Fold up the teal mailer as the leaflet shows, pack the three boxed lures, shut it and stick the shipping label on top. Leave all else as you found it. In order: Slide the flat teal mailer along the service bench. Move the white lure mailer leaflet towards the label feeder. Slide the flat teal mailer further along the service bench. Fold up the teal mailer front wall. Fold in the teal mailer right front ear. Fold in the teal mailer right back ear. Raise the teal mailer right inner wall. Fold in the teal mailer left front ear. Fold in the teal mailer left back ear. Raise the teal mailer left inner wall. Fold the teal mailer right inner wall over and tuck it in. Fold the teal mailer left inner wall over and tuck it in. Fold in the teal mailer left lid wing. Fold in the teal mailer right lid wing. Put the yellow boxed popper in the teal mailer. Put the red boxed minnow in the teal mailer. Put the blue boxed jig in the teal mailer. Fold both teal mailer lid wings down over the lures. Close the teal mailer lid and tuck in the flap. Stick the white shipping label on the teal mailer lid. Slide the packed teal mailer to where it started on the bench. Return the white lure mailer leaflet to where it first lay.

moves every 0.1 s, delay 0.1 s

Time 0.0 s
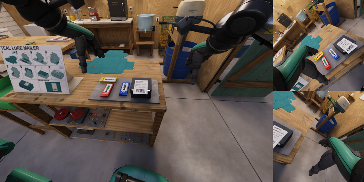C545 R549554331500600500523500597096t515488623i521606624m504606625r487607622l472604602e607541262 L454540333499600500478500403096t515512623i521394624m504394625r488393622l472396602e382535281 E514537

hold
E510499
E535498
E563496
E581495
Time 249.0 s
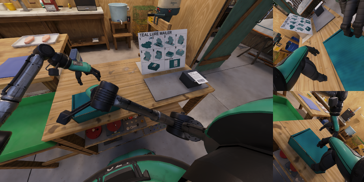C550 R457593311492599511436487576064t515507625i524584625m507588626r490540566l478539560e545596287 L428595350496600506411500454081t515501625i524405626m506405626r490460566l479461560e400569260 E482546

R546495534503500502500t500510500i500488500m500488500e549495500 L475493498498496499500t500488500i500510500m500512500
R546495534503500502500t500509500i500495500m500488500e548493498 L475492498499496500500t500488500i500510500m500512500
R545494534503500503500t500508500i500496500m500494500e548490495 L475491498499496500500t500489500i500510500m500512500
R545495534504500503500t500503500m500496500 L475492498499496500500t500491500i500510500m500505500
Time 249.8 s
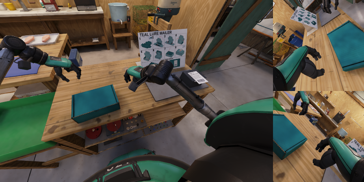C550 R497588342483596521438472574029t515525624i524569625m507569625r490540566l479539559e589586282 L406588348498600501418499443037t515479624i524428626m506428625r490460566l479461560e393562257 E482546

R545494534506501504500i500501500m500501500r500500501 L476492497499496500500t500499500r500501500
R545494534506501505500r500501500 L475492497499496500500i500499500r500500501
R545495533506501506500e524486481 L477493498499497499500r500499500
R545494533507501506500e518489482 L485495499499498499500
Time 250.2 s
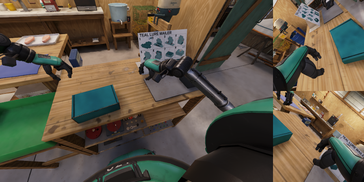C550 R513586355477593529441463572031t515524625i524570625m507569625r490540566l479539560e600580276 L397586347499600500421499439036t515479624i524428626m506428626r490460566l478461559e391560257 E482546

R545495534507501506500e514491485
R545494534508502506500
R545494534508502506500
R545494533509502507500
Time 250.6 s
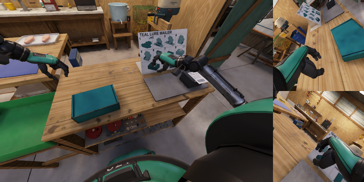C550 R532583369469587539446451568031t515524625i524570625m507570625r490540566l479539560e607575269 L394585346500600499422499438036t515479624i524428625m506428626r490460566l478461559e391558257 E482546

R545494534509503507500
R544494534510504507500
R543494534511504507500
R542495535513504508500
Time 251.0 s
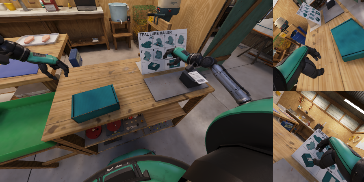C550 R550580384462577551454437562031t515524625i524570625m507570625r490540566l479539560e608574268 L394585346500600499422499438036t515479624i524428625m506428626r490460566l478461559e391558257 E482546

R539496533513504508500
R524498521508503505500
hold
R500499500501501499500
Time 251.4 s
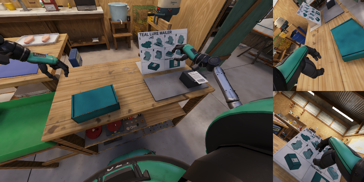C550 R563578396458566563463425555031t515524625i524570625m507570625r490540566l479539560e599582272 L394585346500600499422499438036t515479624i524428625m506428626r490460566l478461559e391558257 E482546

hold
hold
R500500500 B499500499
B491499490
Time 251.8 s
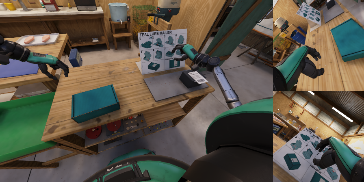C550 R563578396459566563463425554031t515524625i524570625m507570625r490540566l479539560e599582273 L394585346500600499422499438036t515479624i524428625m506428626r490460566l478461559e391558257 E482546

B477497473
B461496455
L505494494501500501500 B450496444
L504494494 B446496439
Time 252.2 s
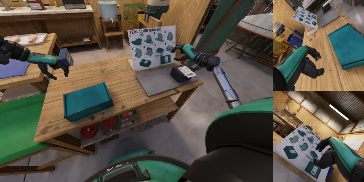C550 R563579395459566563463425555031t515524625i524570625m507570625r490540566l479539560e598582276 L394585346500600499422499438036t515479624i524428625m506428626r490460566l478461559e389558256 E482546

B449496441
B457497450
B471498467
B488499485
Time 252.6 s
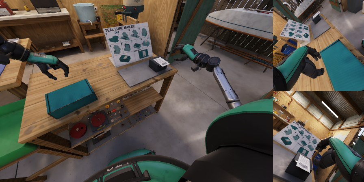C550 R562578396459565563463424554031t515524625i524570625m507570625r490540566l479539560e597582276 L394584347499600500422499438036t515479624i524428625m506428626r490460566l478461559e389558258 E482546

L497503504
hold
hold
hold
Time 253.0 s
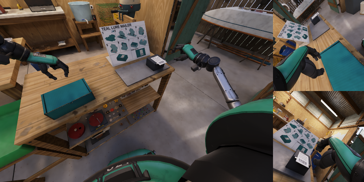C550 R563578396459566563463425555031t515524625i524570625m507570625r490540566l479539560e600582271 L394585346499600499422499438036t515479624i524428625m506428626r490460566l478461559e391558256 E482546

hold
hold
hold
hold
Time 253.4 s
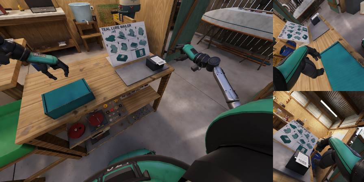C550 R563578396459566563463425554031t515524625i524570625m507570625r490540566l479539560e599582273 L394584347499600499422499438036t515479624i524428625m506428626r490460566l478461559e390558257 E482546

hold
hold
E509500
E530500
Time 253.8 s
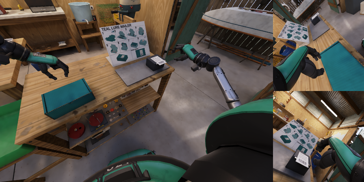C550 R564578396459566563463425555031t515524625i524570625m507570625r490540566l479539560e599582272 L395584347499600499421499438036t515479624i524428625m506428626r490460566l478461559e391558258 E482546

E552500
E561500
E548500
hold
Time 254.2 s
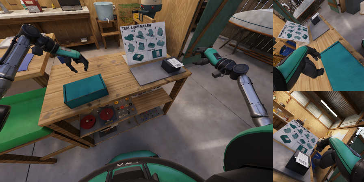C550 R597578378474566571476425561031t515524625i524570625m507570625r490540566l479539560e605582249 L421584366499600499410499456036t515479624i524428625m506428626r490460566l478461559e398558280 E494546

hold
hold
hold
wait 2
R499519501507500502500
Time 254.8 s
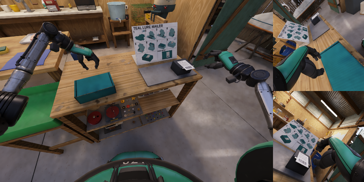C550 R602578374476566572478425562031t515524625i524570625m507570625r490540566l479539560e606582245 L427584369499600499408499460036t515479624i524428625m506428626r490460566l478461559e400558284 E497546

R497539503514500505500
R495550504517500506500
R495547506516500505500
R493537512510500503500
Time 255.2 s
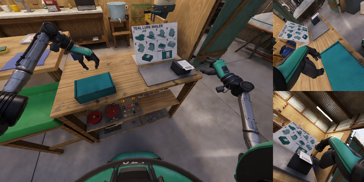C550 R601590375473552581483415549031t515524624i524570625m507570625r490540566l479539560e590595249 L427584369499600499408499460036t515479624i524428625m506428626r490460566l478461559e400558284 E497546

R492524519
R492513523
R492508523
R493504521
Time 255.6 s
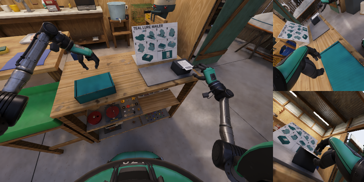C550 R598601382471544585485410541031t515524624i524570625m507570625r490540566l479539560e580597259 L427584369499600500408499460036t515479624i524428625m506428626r490460566l478461559e400558284 E497546

R494501518
R496500511
hold
hold
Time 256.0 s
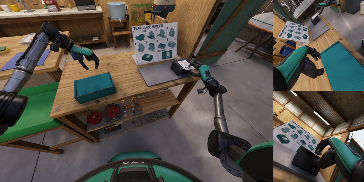C550 R596603389471544585485410541031t515524624i524570625m507570625r490540566l479539560e578594266 L427584369499600499408499460036t515479624i524428625m506428626r490460566l478461559e401558283 E497546

Rt500503500i500497500m500497500
Rt500505500i500495500m500495500
Rt500505500i500495500
Rt500505500i500495500m500495500
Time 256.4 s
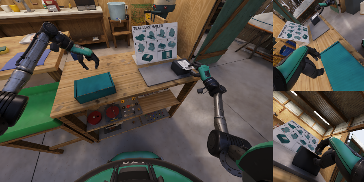C550 R595603389472544585485410542023t515527625i524566625m507566625r490540566l479539560e578594266 L427584369499600499408499460036t515479624i524428625m506428626r490460566l478461559e400558284 E497546

Rt500504500i500495500m500495500
Rt500504500i500495500m500495500
Rt500505500i500495500m500495500
Rt500505500i500495500m500495500
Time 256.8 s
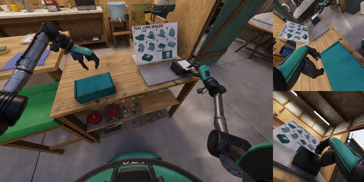C550 R595603389472544585485410542014t515532625i524561625m507561625r490540566l479539560e578594266 L427584369499600499408499460036t515479624i524428625m506428626r490460566l478461559e400558284 E497546

Rt500505500i500494500m500495500
Rt500505500i500494500m500495500
Rt500505500i500495500m500495500
Ri500499500
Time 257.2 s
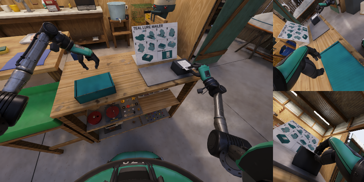C550 R595603389472544585485410542001t515538625i524554626m507554626r490540566l479539560e578594266 L427584369499600499408499460036t515479624i524428625m506428626r490460566l478461559e400558284 E497546

Rt500508497i498495498m499497498r500500499l500500499
R500500500t501515494i497492497m499494496r500500497l500500497
Rt502520491i497489495m499491494
Rt502518492r500500497l501500497
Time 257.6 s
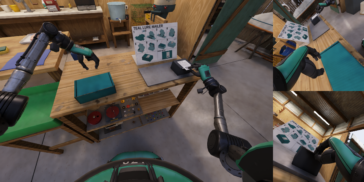C550 R596602389472544585485410541000t515541624i523553626m506553625r490540564l479539558e578594266 L427584369499600499408499460036t515479624i524428625m506428626r490460566l478461559e401558284 E497546

Rr500500497
Rr500500497l501500498
Rr500500497l500500498
hold
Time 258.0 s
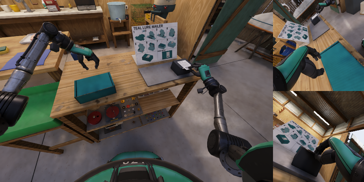C550 R596602389471544585485410541000t515541624i524553626m506553625r490540561l479539555e578594267 L427584369499600499408499460036t515479624i524428625m506428626r490460566l478461559e401558284 E497546

R500501500t502516493r500501497l500500498
R499498500
R498495500
R498490501r499501499l500501499
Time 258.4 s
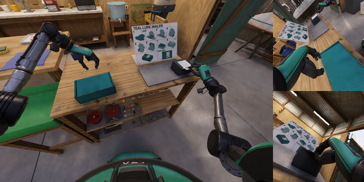C550 R595602389472544585485410541000t515541623i524553625m506553625r491541558l479539553e578594266 L427584369499600499408499460036t515479624i524428625m506428626r490460566l478461559e400558284 E497546

R498484502e506498498
R498477505e508497500
R497473508t502515494r500501499l500501499e508495503
R496470511
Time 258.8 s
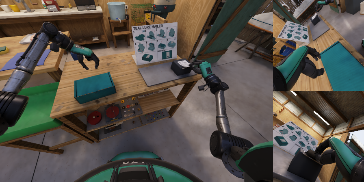C550 R594594391471544585485410542000t515542623i523552625m506552624r490542557l479540552e581593266 L427584369499600499408499460036t515479624i524428625m506428626r490460566l478461559e400558284 E497546

R496468512
R497469511
R498471508
R499472504
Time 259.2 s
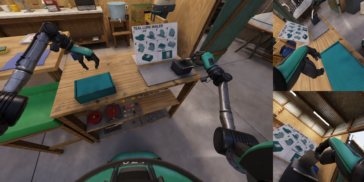C550 R593582396472544585485410542000t515542623i523552625m506552624r490542556l478541551e584590269 L427584369499600499408499460036t515479624i524428625m506428626r490460566l478461559e401558284 E497546

R499476501
R500485500
hold
hold
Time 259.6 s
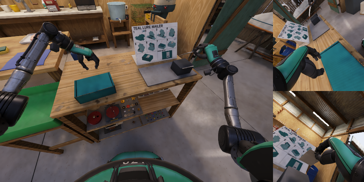C550 R593574397472544585485410542000t515542623i523552625m506552624r490542556l478541551e586588270 L427584369499600499408499460036t515479624i524428625m506428626r490460566l478461559e400558284 E497546

hold
Re506498497
Re514495494
Re519492493
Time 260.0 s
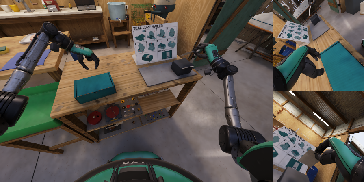C550 R593574397472544585485410542000t515542623i523552625m506552624r490542556l478541551e589587268 L427585369499600499408499460036t515479624i524428625m506428626r490460566l478461559e401558284 E497546

Re519490493
Re518489494
R495497498499499500500e518488494 L499500501
R478491495493494498500e527480491 L495501505
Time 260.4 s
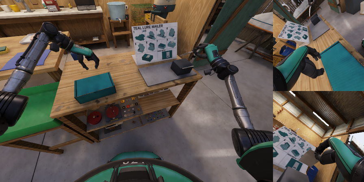C550 R593574397472544585485410542000t515542623i523552625m506552624r490542556l478541551e597583266 L427584369499600499408499460036t515479624i524428625m506428626r490460566l478461559e401558284 E497546

R460485491488490495500 L493500508
R450484488486489494500 L495500506
R446486487487490494500
R445489486489491495500
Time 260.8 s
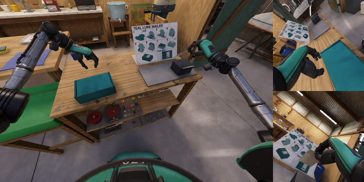C550 R576569393465559573473419553000t515542623i523552625m506552624r490542556l478541551e611567264 L425585372499600499408499460036t515479624i524428625m506428626r490460566l478461559e402556286 E497546

R446491486490492496500
R446493487492493497500e510459513
R447495487494494498500e504467514
R449497487495495498500e497487513
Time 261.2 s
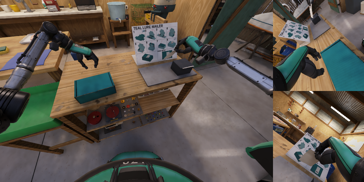C550 R556567388462569561464428559000t515542623i523552625m506552624r490542556l478541551e616554267 L425585372499600499408499460036t515479624i524428625m506428626r490460566l478461559e402556286 E497546

R450498488496497499500
R449500488498498500500 L500500499
R447501487
R446502486t502514495i497489496r500501499l500501500
